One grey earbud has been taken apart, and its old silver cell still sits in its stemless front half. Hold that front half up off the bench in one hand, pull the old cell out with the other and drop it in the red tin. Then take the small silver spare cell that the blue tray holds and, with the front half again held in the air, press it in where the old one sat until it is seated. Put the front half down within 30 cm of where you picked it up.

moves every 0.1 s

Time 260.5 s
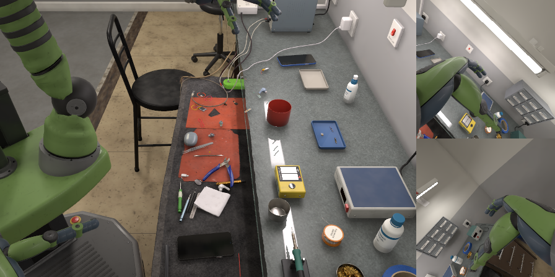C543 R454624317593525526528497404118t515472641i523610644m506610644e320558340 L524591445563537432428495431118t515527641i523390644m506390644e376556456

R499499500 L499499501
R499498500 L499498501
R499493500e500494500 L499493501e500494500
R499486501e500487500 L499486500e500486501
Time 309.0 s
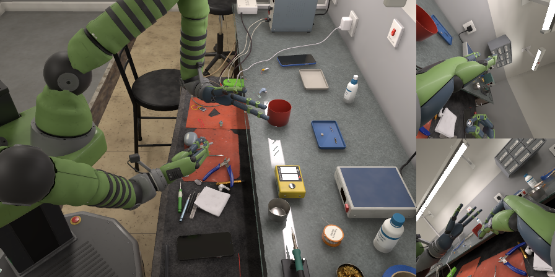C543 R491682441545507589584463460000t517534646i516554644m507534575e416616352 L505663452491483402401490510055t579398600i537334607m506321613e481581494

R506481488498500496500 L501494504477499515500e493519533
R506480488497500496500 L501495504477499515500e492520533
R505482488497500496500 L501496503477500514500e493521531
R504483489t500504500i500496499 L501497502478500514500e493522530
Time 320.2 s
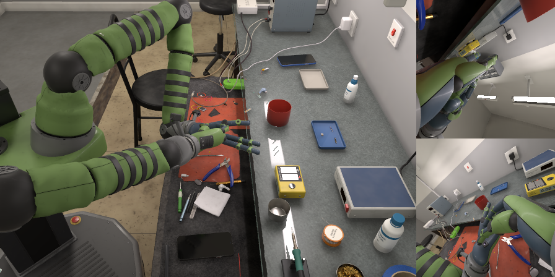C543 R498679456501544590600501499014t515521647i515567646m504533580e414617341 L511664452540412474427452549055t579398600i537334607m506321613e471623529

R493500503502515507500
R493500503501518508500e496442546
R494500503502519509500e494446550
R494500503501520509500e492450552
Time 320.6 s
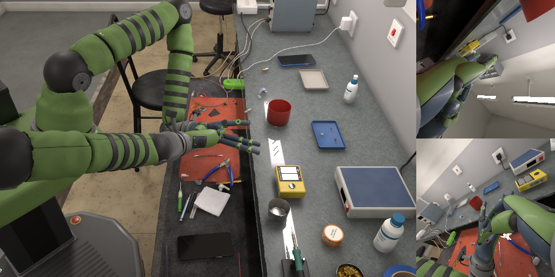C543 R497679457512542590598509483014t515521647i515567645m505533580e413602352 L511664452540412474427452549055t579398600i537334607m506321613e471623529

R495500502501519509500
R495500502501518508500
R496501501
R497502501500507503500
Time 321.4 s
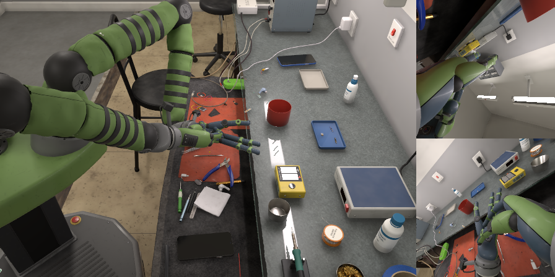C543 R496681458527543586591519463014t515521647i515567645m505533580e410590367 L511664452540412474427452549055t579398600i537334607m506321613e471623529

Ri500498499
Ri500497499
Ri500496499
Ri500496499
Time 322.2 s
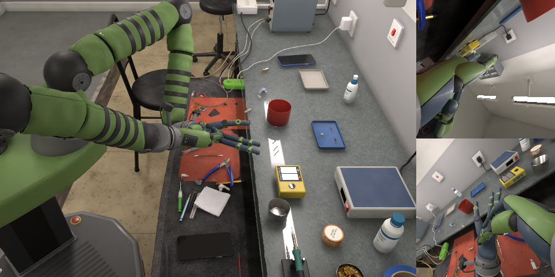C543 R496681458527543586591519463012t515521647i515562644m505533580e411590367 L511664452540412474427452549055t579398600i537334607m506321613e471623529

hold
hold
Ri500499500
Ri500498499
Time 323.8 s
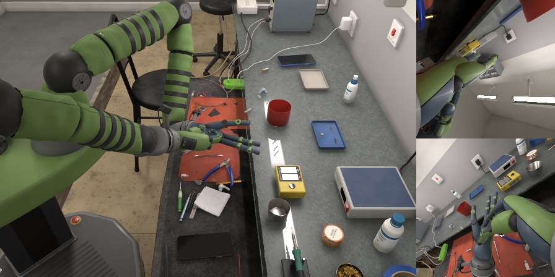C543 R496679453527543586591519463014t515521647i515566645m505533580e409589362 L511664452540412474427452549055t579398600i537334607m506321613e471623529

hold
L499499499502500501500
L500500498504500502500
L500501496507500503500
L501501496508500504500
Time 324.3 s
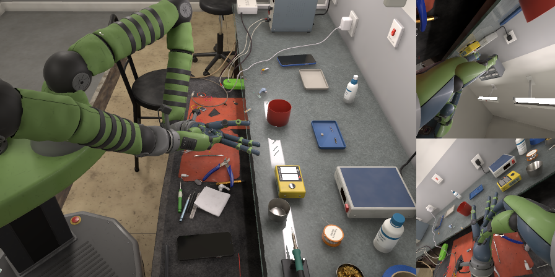C543 R496679453527543586591519463014t515521647i515566645m505533580e409589362 L511664451541414471427450547055t579398600i537334607m506321613e471621528

L501502496508500504500
L501501496507500504500
L500501497505500503500
hold
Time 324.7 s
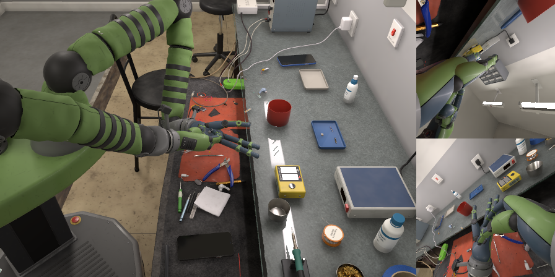C543 R496679453527543586591519463014t515521647i515566645m505533580e409589362 L512665450545418465430443543055t579398600i537334607m506321613e472617527

hold
hold
R501499500500503498500
R503498500500505496500
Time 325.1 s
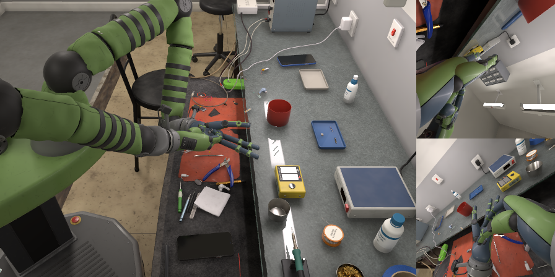C543 R496679453527543586591519462014t515521647i515566645m505533580e409589362 L512665449545419464430442542055t579398600i537334607m506321613e472616527

R506498500500508493500
R509498500499510491500
R510500501499512490500
R510502501499512490500
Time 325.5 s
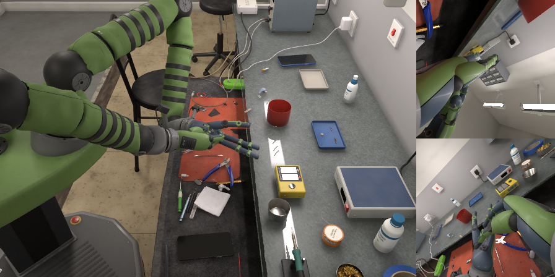C543 R500679452540540582587510452014t515521647i515566645m505533580e410589368 L512665449545419464430442542055t579398600i537334607m506321613e472616527

R508503501499511491500
R506503501500508493500
hold
hold
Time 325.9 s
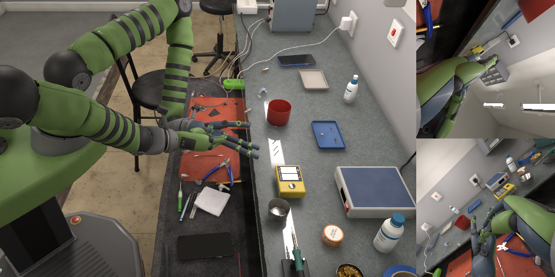C543 R502680453549538579584504446014t515521647i515566645m505533580e411591373 L512665449545419464430442542055t579398600i537334607m506321613e472616527

R500500500500501499500
R499499500
hold
hold
R498500500
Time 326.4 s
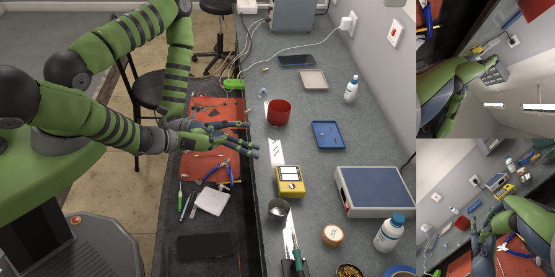C543 R503680452550537578583504445014t515521647i515566645m505533580e411591374 L512665449545419464430442542055t579398600i537334607m506321613e472616527

R498501500
R498502501
R498502500
R499502499
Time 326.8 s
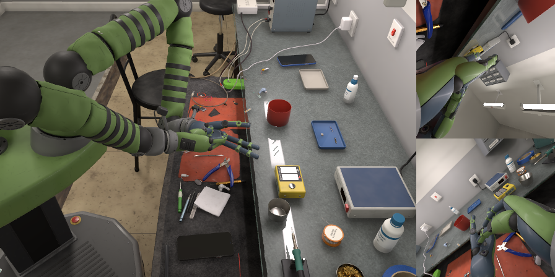C543 R502681453550537578583504445014t515521647i515566645m505533580e411592374 L512665449545419464430442542055t579398600i537334607m506321613e472616527

R499501497
R500500495
R500500494
R500499493
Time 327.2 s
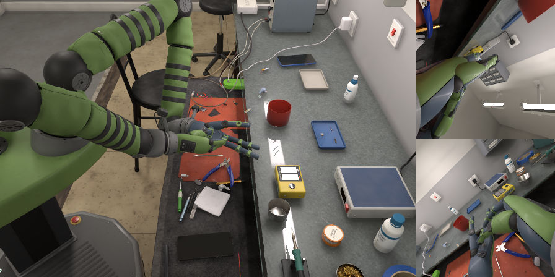C543 R503681451550537578583504445014t515521647i515566645m505533580e412592373 L512665449545419464430442542055t579398600i537334607m506321613e472616527

R499499493
R498499492
R498499493
hold
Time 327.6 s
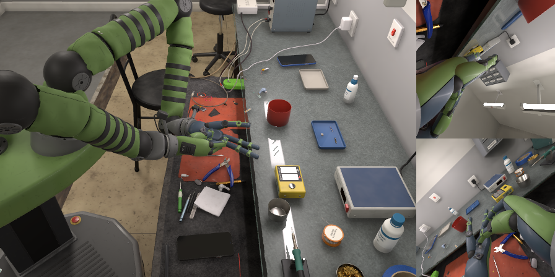C543 R503681449550537578583504445014t515521647i515566645m505533580e411592371 L512665449545419464430442542055t579398600i537334607m506321613e472616527

hold
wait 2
R497497501
R496496503
R494494507498496500500
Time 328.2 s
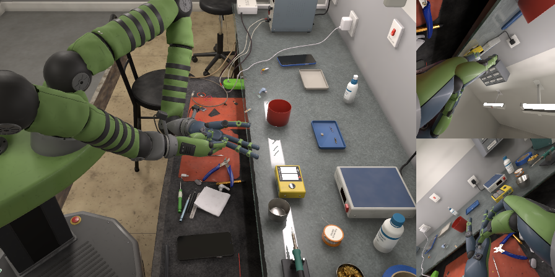C543 R502681449550537578583504445014t515521647i515566645m505533580e411592371 L512665449545419464430442542055t579398600i537334607m506321613e472616527

R494494510496493500500
R493497510496492500500
R493501509497495500500
R494505506
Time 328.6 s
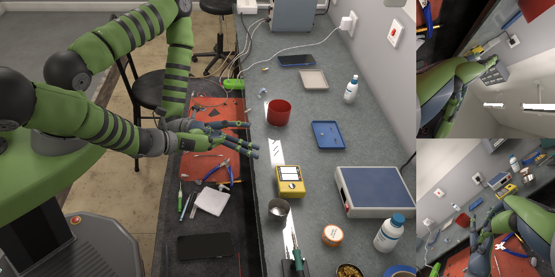C543 R500680452545540580587502450014t515521647i515566645m505533580e411590371 L512665449545419464430442542055t579398600i537334607m506321613e472616527

R496507504
R498507502e502505507
R500506501
hold
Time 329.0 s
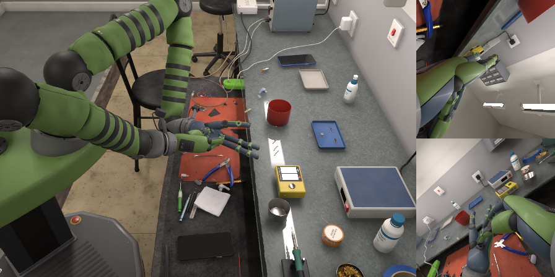C543 R500682453544541580587502451014t515521647i515566645m505533580e411592373 L512665449545419464430442542055t579398600i537334607m506321613e472616527

hold
hold
hold
hold
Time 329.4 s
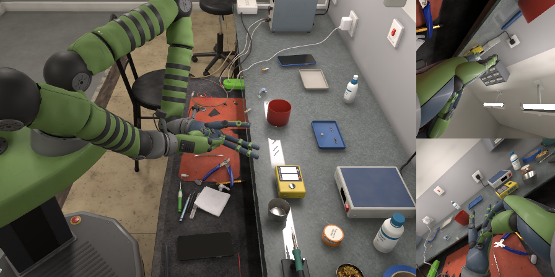C543 R500683453544541580587502451014t515521647i515566645m505533580e411592373 L512665449545419464430442542055t579398600i537334607m506321613e472616527

R502498500499496500500
R505498499498493500500
R508498499497490500500
R508498498497489500500
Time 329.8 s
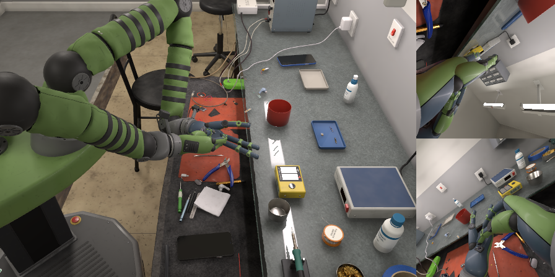C543 R502683453539542582590501457014t515521647i515566645m505533580e412593371 L512665449545419464430442542055t579398600i537334607m506321613e472616527

R507498499497489500500
R507497498497489500500
R507498498497489501500
R507498498497489501500
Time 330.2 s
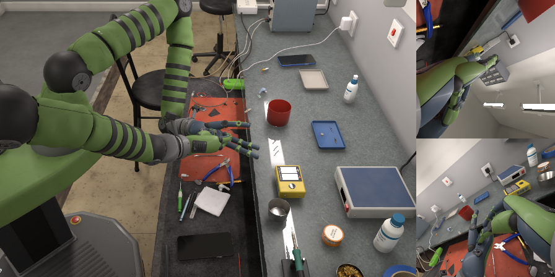C543 R504683453529545584595500468014t515521647i515566645m505533580e412595366 L512665449545419464430442542055t579398600i537334607m506321613e472616527

R505499498497492500500
R502498498498495500500
R500498499
hold
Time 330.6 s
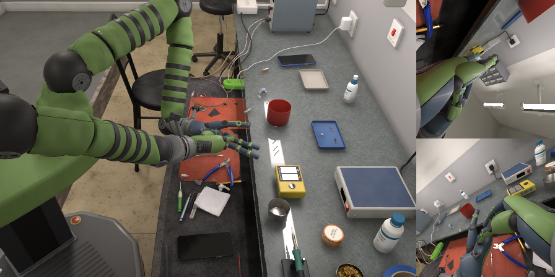C543 R504683452523547585596500473014t515521647i515566645m505533580e413597362 L512665449545419464430442542055t579398600i537334607m506321613e472616527

R499499500
hold
hold
hold
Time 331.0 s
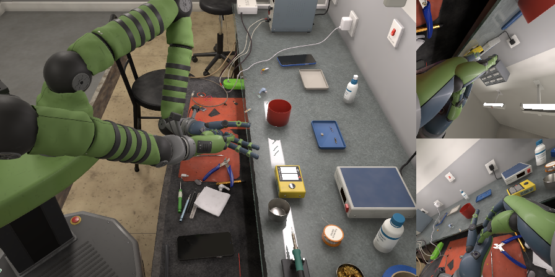C543 R505683453523547585596500473014t515521647i515566645m505533580e413598362 L512665449545419464430442542055t579398600i537334607m506321613e472616527

hold
hold
hold
R500499498
R500499497
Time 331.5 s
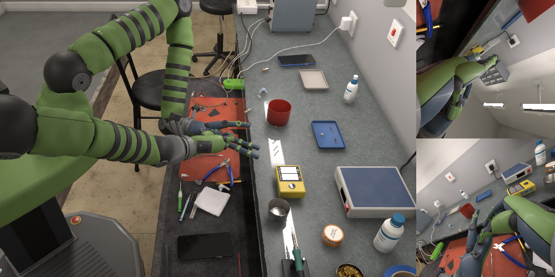C543 R505683452523547585596500473014t515521647i515566645m505533580e413598362 L512665449545419464430442542055t579398600i537334607m506321613e472616527

R501499495
R501500495
hold
hold
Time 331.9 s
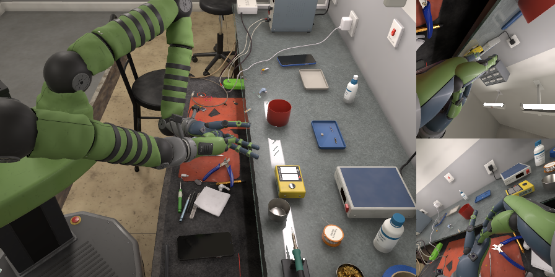C543 R505683451524547585596500473014t515521647i515566645m505533580e413598361 L512665449545419464430442542055t579398600i537334607m506321613e472616527

R498498501501500502500
R497496503502500504500
R494494506503500509500
R492492508504500513500
